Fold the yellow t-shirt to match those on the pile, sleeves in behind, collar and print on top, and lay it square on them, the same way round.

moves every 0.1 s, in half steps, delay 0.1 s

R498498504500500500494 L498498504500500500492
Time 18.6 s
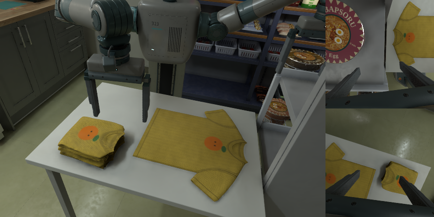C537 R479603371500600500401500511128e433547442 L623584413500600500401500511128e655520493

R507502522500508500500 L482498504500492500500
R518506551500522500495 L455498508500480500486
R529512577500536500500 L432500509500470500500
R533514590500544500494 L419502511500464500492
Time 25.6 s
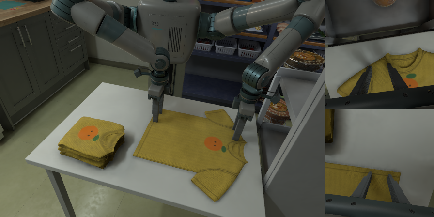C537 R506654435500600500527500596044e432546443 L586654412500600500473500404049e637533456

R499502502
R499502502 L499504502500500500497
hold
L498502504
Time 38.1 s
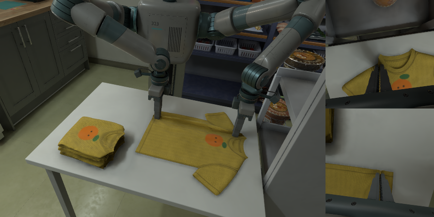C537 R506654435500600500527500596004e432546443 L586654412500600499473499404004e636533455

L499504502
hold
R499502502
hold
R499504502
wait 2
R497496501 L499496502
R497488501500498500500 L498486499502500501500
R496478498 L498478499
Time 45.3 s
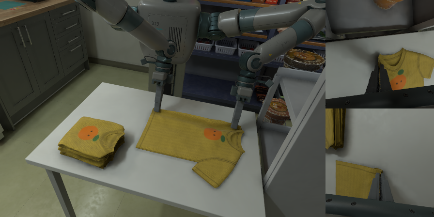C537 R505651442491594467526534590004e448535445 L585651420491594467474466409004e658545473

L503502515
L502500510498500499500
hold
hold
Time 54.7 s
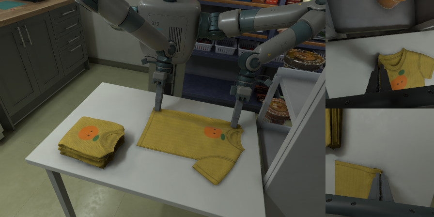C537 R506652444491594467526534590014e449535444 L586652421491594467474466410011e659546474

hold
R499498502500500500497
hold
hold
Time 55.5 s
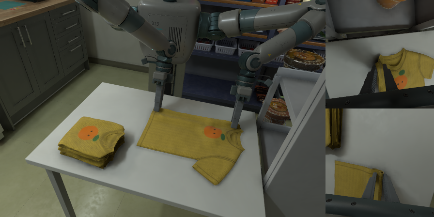C537 R506652445491594468526534591029e449535444 L586652422491594467474466410029e660546474

R505492521503500499505 L504492522503500499505
R505490525505500498500 L505488525507500499500
R505486528511500497504 L506484531511500497504
R507480533516500495500 L507480533516500495500
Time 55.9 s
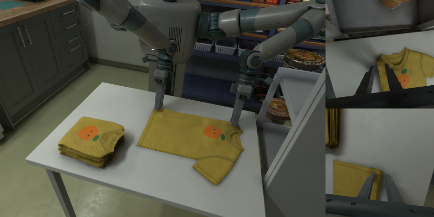C537 R507650448491595470526531591038e449535445 L587650425491595470474469409038e661545476

R507476533522500493504e467490507 L507476533522500493504e487468500
R505472528524500493500 L506472526524500493500e479464493
R504468518524500493504 L504468518525500491504
R502464510524500493500 L500462509525500491500
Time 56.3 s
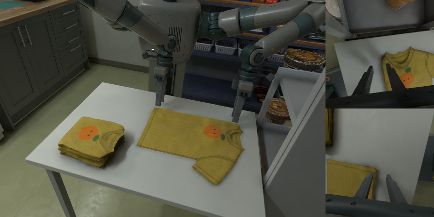C537 R508646452495598482527519594046e443533446 L588647430495598482473481406046e658540476

R499460502524500493504 L499458502524500493504
R496454498525498491500 L496452495526500494500
R497452494524500493500 L497450494524500493500
R498462495519500494500 L494462494518500496500
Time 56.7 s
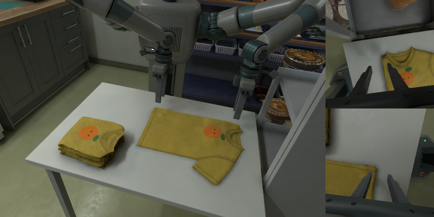C537 R508640452499600495527505596050e434534447 L588640429499600495473495404050e652533473

R497476496511500497500 L495476497
hold
R499496502
hold
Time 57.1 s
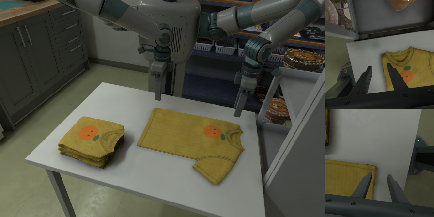C537 R508637451500600500527500596050e431534448 L588637428500600500473500404050e651531472

hold
hold
hold
R493500478 L493498480501500498500
R486500454e485510499 L487498457
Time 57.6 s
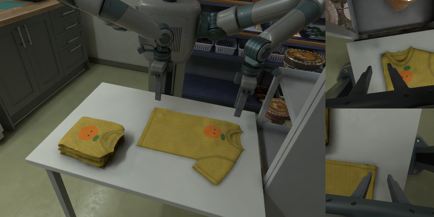C537 R508637451500600500527500596050e430534448 L588637428500600500473500404050e650531472

R480500435 L479500437
R475502428 L477500429
R477502429 L478502431
R479500430 L480500432e463510455
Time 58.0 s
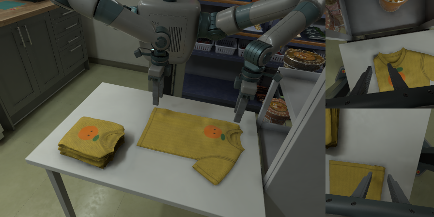C537 R505638440500600500527500596050e427537448 L585638417500600501473501404050e643530464

R481500431 L480502435
R481502431 L480502435
R481506431 L479504434
R481508431 L480506432
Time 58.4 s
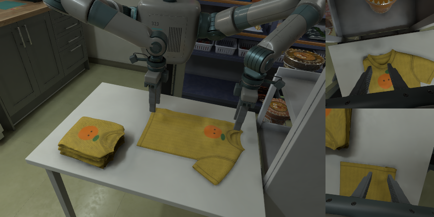C537 R502638429500600500527500596050e424541447 L582638407500600501473501404050e638531458

R480514428e498526490 L481514431
R480522428 L480520428
R480528428 L480528432
R481534433 L480532435
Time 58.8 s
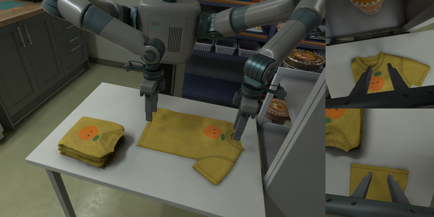C537 R499641417500600500527500596050e424545445 L579641395500600501473501404050e631534450

R486536445 L483534448
R488534459 L487534461
R493532476 L492532477
R494530486 L496530486
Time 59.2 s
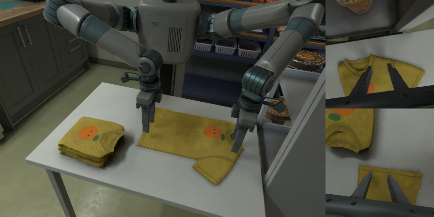C537 R497647409500600500527500596050e424551443 L577647388500600501473501404050e626539445

R497528494 L497528494
R497526496 L497526496
R498520499 L498518499
hold
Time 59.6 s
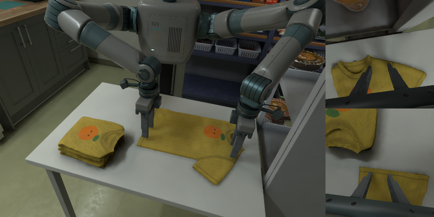C537 R497652408500600500527500596050e425554442 L577652387500600501473501404050e625541443

hold
hold
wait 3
R499500502 L499500502
R499502502 L499502502
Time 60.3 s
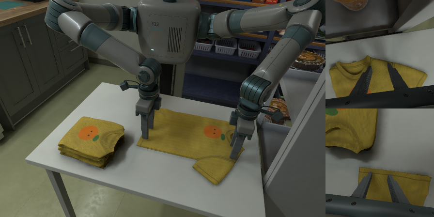C537 R497652408500600500527500596050e425554442 L577652387500600500473500404050e625541443

R499504502 L499504502
R498506504 L498506504
R498506504 L498506504
R498506504500500500493 L498506504500500500493
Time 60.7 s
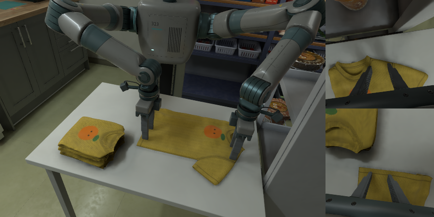C537 R497653408500600500527500596050e425555442 L577654387500600500473500404050e625542442

R500504504 L500502504
R501502507500500500494 L501502507500500500490
R502500510 L501502512
R501500512500500500493 L502504513498500499492
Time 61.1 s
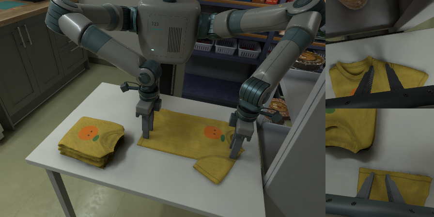C537 R497654409500600500527500596036e425555442 L577654387500600500473500404037e625542442

R500502513 L501504514
R501502514500500500493 L501504514500500500493
R501502514 L501502514
R502502513500500500493 L502502513500500500493
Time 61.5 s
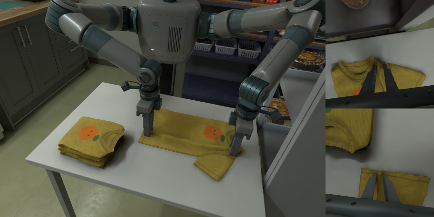C537 R498654410500600500527500596023e425555442 L577654389500600500473500404022e626541443

R502504513 L503504515
R502504513500500500493 L503504515500500500494
R501504514 L503504515
R501504514500500500495 L504504514501500498495
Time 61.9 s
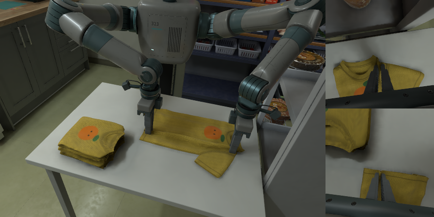C537 R498654412500600500527500596009e425554442 L577654391500600500473500404009e627541444

L504504514
R501504512
hold
L501504507502500501500
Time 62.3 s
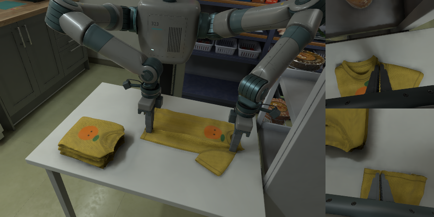C537 R498654413500600499527501596004e425554442 L578654392501600499473500404004e627540444

hold
L502504505
hold
hold
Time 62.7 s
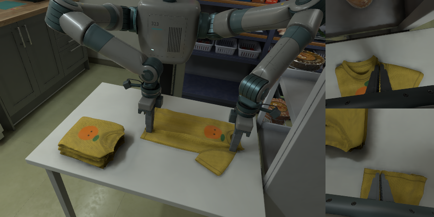C537 R499654413500600499527501596004e425554442 L578654392500600500473500404004e627541445

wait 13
R500490504 L501490507
R499476506503500499500 L502476508
R500462509 L502462510
R501452512 L501454512
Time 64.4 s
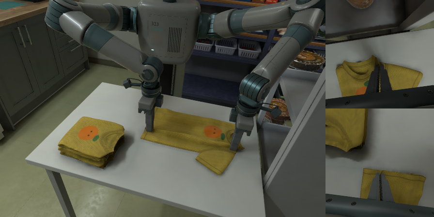C537 R499652414500600501527500596004e425553442 L579652393500600500473500404004e628539446

R501450514 L500450513
R501452514 L501452514
R503454515 L503454515
R503454515 L502454517
